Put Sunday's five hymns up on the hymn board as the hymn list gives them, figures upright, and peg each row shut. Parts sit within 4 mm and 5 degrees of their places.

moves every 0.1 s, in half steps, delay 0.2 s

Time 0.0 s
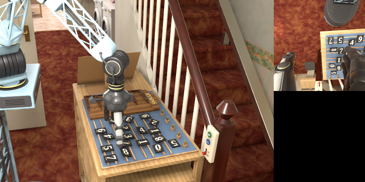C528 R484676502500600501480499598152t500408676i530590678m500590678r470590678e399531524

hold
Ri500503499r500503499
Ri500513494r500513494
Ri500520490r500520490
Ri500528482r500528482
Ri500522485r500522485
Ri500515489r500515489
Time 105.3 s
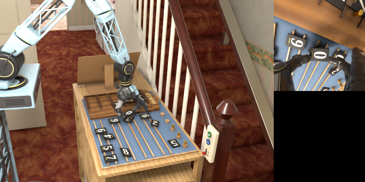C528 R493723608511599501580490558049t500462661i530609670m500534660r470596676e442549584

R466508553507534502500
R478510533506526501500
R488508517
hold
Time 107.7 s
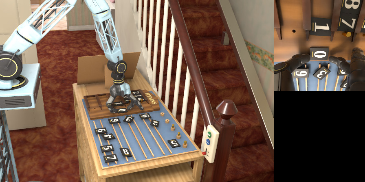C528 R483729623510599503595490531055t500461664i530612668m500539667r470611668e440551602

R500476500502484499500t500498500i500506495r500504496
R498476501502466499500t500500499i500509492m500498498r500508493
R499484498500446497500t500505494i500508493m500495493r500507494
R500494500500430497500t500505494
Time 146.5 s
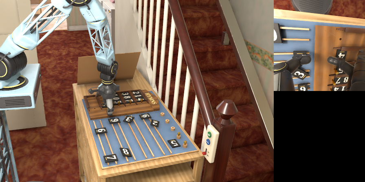C528 R464722609496599514469485594047t500464658i530623659m500534660r470625657e441551550

R517500378494500499500e471500420
R515502379494502499500e468502423
R517500378494502499500e467502424
R515500379494500499500
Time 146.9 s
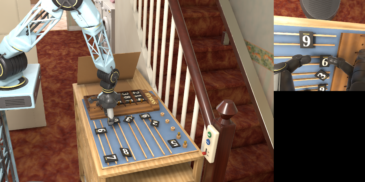C528 R467722584497599511469488594047t500464658i530623659m500534660r470625657e435551532

R515500379494500499500
R515500379494500499500
R517500378
R517500378496500498500
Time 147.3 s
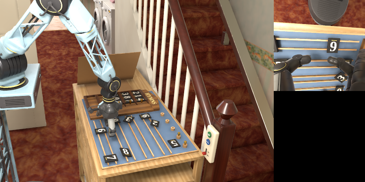C528 R471722559497600508469491595047t500464658i530623659m500534660r470625657e428552517

R516500381495502497500e460512442
R513502396493502498500
R510504414
R508508440
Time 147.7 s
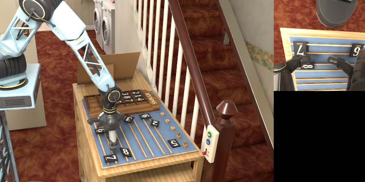C528 R474722535499600506470494595047t500464658i530623659m500534660r470625657e419555504

R505510462497500500500
R503508482
hold
hold
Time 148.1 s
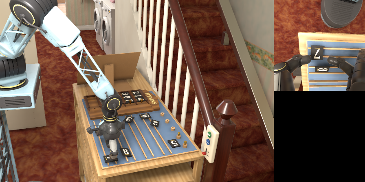C528 R476724524499600505470495595047t500464658i530623659m500534660r470625657e418557500

hold
R500514503
R500528503
R500534503
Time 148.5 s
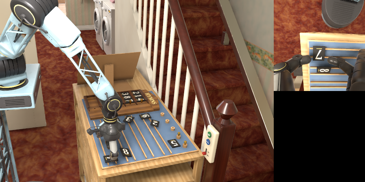C528 R476724523499600504470496595047t500464658i530623659m500534660r470625657e419558500

R500528500
R500518500
R500512500
hold
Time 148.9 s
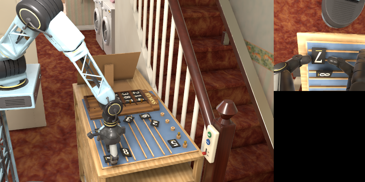C528 R476731523499600504470496595047t500464658i530623659m500534660r470625657e423561500

hold
hold
Rt500503500i500502498m500497500
Rt500504500m500495500
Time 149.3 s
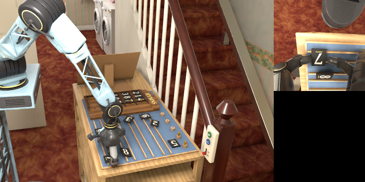C528 R476732523499600504470496595047t500464658i530623659m500534660r470625657e424562500

hold
Rt500504500m500495500
Rt500506500m500495500
Rm500495500
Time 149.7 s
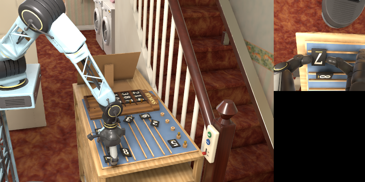C528 R476732523499600504470496595039t500467658i530622659m500529660r470625657e424562500

Rt500500499m500499500
Rt500501499i500502498m500496498r500498502
Rt500503498i500498502m500493497r500493506
Rt500504498i500494505m500491496
Ri500491507r500492506
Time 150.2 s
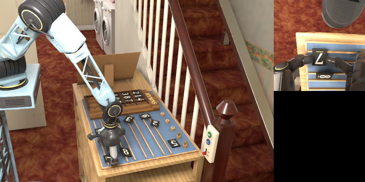C528 R476732523499600504470496595037t500469658i530622660m500528660r470624657e424561500

Rt500505498i500491507r500492506
Ri500494504r500492506
Ri500497502r500492505
Rr500492505
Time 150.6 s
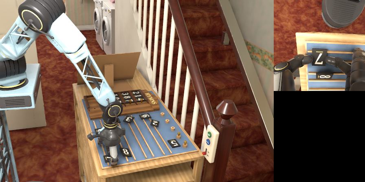C528 R476732523499600504470496595036t500468658i530611668m500528660r470614665e424561500

R500498500i500496502m500492497r500492505
R500494500r500492505
R498482504t500504498i500496502m500493497r500492505
R498466510i500495503r500494503
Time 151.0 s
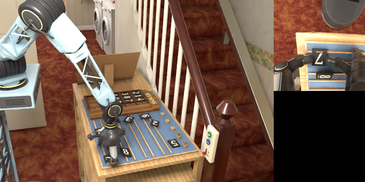C528 R476732523499600504470496595036t500468658i530608670m500528660r470606671e424561500

R495458532i500495503m500494498r500497501
R492462563503500500500i500496502
R491474597504500502500i500499500r500499500e509478536
R490488614504500502500e527486545
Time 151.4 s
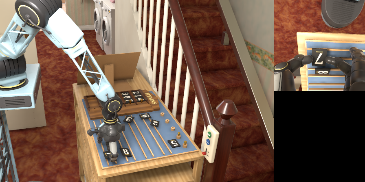C528 R475725528499600504470496595036t500468658i530601674m500528660r470598675e421555504

R487498624504500502500i500499500r500501500e540490558
R485500628507500502500e543490566
R487500629e541492567
R487498627506498501500r500501499e540496568
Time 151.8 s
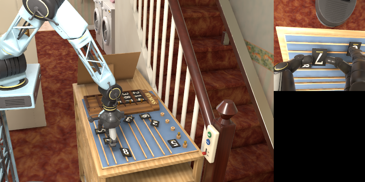C528 R473723548498600506470494595036t500468658i530600674m500528660r470597675e425553513

R487500627506498501500
R487500627507500502500
R488500628
R488500628506500501500
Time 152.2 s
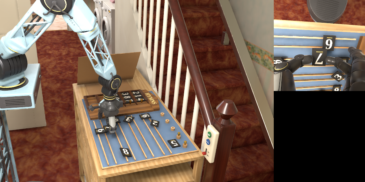C528 R470722577497599510470490595036t500468658i530599674m500528660r470599674e436551532

R485500628506498501500
R484500626507498502500
R488502615
R491504597506500501500
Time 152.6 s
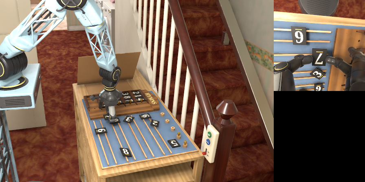C528 R467723600496599512470487594036t500468658i530599674m500528660r470599674e441551545

R493506573506500501500
R495508548
R497508525
R497506513
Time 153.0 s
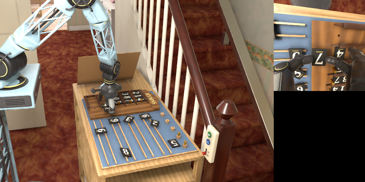C528 R465724621495599516470484594036t500468658i530599674m500528660r470600674e446554560

hold
hold
R502500499
hold
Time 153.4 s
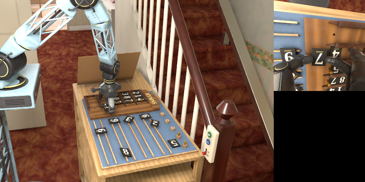C528 R464725624495599516470483594036t500468658i530599674m500528660r470600674e447554562

hold
R500510500
R500522503
R498524504500502500500
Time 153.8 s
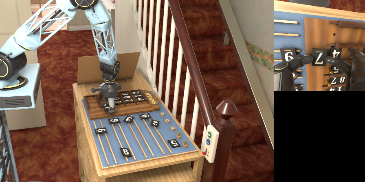C528 R465725624495599516470483594036t500468658i530599674m500528660r470600674e447555562

R500518503t500502499i500501500m500495498
R500508500t500501500i500501500m500498500
Rt500499500i500499500m500501500
Ri500499500
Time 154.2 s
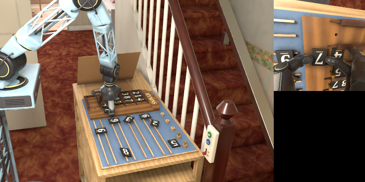C528 R464729624495599516471483594037t500468658i530600674m500528660r470600674e449557565

Rt500498500m500502500
Rm500502500
Rt500496500m500504500
Rt500497500i500499501m500503500
Rt500498500
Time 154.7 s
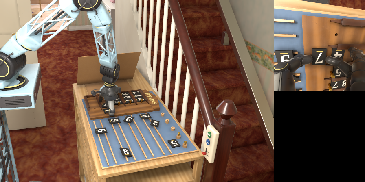C528 R465729624495599517471483594039t500467658i530600674m500530660r470600674e450557565

hold
R500498503
R498498504
R498498510i500499500
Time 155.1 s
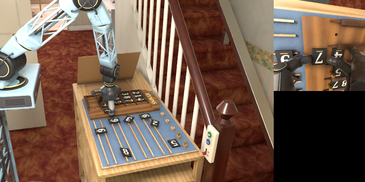C528 R464729624495598517471483594044t500465658i530599674m500532661r470600674e450557565

R496500514
R495500519500498500500
R492500525i500501500
R488500533
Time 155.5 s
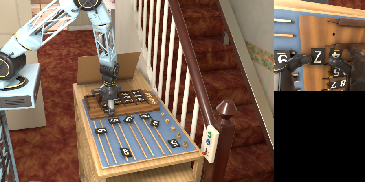C528 R464729627495599516470483594045t500465658i530598674m500532661r470600674e450557567

R487500541
R487500544i500508495r500508496
R489500540
R488498533i500509495r500509495
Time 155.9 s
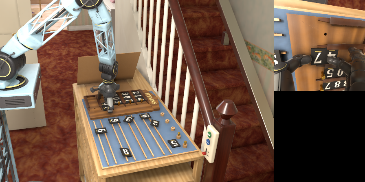C528 R461729635495599516470483594045t500465658i530601674m500532661r470601673e450557575

R492498525i500507496r500507496
R494500515i500506496r500506496
R498500507
Ri500504497r500503497
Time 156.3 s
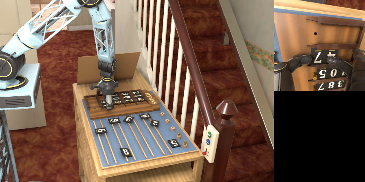C528 R459729640495599516470483594045t500465658i530611668m500532661r470611668e449556580

Ri500504497r500504497
Ri500506496r500506496
R500498500t500499500i500508494m500502500r500508494
R502490499i500507494r500507494
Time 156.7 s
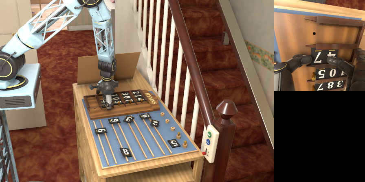C528 R459729640495599516470483594045t500465658i530616664m500532661r470616664e449556580

R505478493500504500500i500505496
R521472478500522500500i500504497r500504497
R535474461500542500500
R546484449500566500500
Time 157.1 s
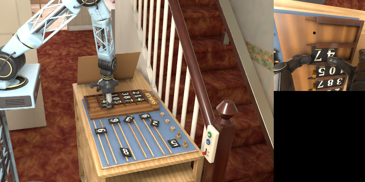C528 R461725639496599516475483595047t500464658i530624658m500534661r470623658e447554577

R551492446497586500500
R550496447497602500500i500501499
R551496448497610500500
R552498447497612500500r500500499
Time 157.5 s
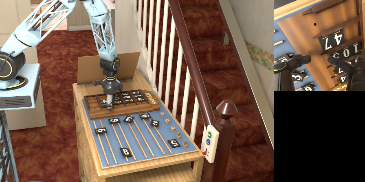C528 R471723628504599515531484594047t500464658i530624658m500534661r470624657e441548581

R554500446496612501500
R552500447497612503500i500502498r500501499
R554500449497612503500
R552502447498606501500
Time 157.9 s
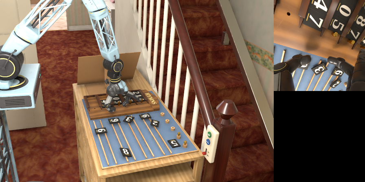C528 R482723617511599507589487543047t500464658i530623658m500534661r470624657e437546592

R552504450498596501500e506516539
R541508462498578501500e511520532
R528512472498558501500e511520530
R514510489497532500500e505514522
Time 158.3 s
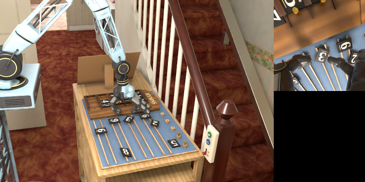C528 R492724607510599498597490477047t500464658i530623659m500534661r470625657e439549599

R505504496499512498500e500506513
hold
hold
R499514498501498504500
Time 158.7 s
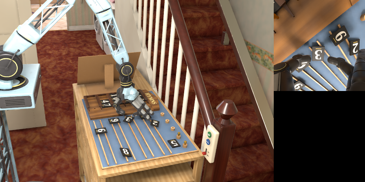C528 R494725605510599496592489463047t500464658i530623659m500534661r470625657e439551601

R499528498501498507500
R500534497502500506500
R500528500
R500518500
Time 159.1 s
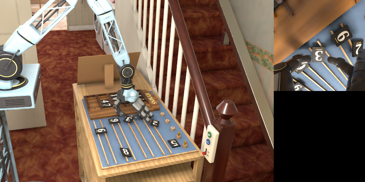C528 R494730605506600497593493463047t500464658i530623659m500534661r470625657e443554600

R500512500
hold
hold
hold
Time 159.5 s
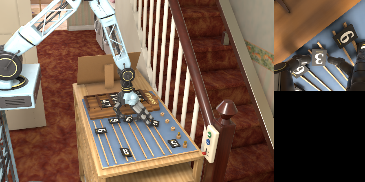C528 R494733605506600497593493463047t500464658i530623659m500534661r470625657e445556600

Rt500502500i500502498m500497500
Rt500504500m500496500
hold
Rm500495500
Rt500505500m500495500
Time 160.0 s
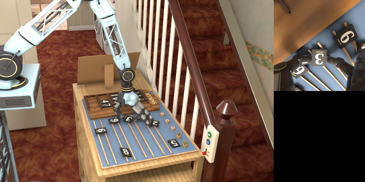C528 R494733605507600497593493463043t500466658i530622659m500532661r470625657e445556600

Rt500506500m500494500
Rt500500499m500499499
Rt500501499i500502498m500496498r500498502
Rt500502498i500499501m500494497r500493506
Ri500497503
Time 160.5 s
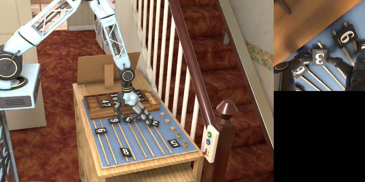C528 R494732605507600497593493463037t500469659i530622660m500529661r470625657e445556600

Rt500504499i500495504m500493498r500493506
Rt500505498i500494505m500492497r500492506
Ri500493505r500492506
Rt500506498i500492505m500491497r500492506
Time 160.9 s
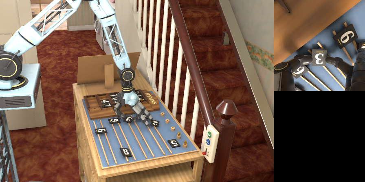C528 R494733605507600497593493463037t500468658i530618663m500528660r470618663e445556600

Ri500494504r500492505
R500498500t500505498i500492505m500492497r500493505
R500494500i500492505m500493497r500495503
R497482503500488500500t500504498r500496502
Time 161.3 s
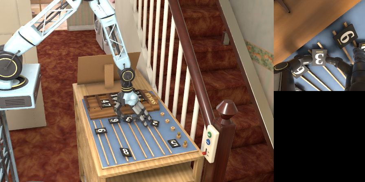C528 R494733605507600497593493463036t500468658i530610669m500528660r470610669e445556600

R491464505499468498500i500495503r500499500
R480458511499444498500r500499501
R465464521500422497500t500504499m500494498r500497501
R456476525500406497500r500498501
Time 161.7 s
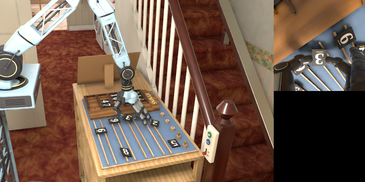C528 R493728606508600498597492477036t500468658i530602674m500528660r470604672e441551597

R452486529499396496500i500501499r500502499
R450492530502390496500r500499500
R450498530503388497500r500500499
R452500526504388499500i500499500r500502498
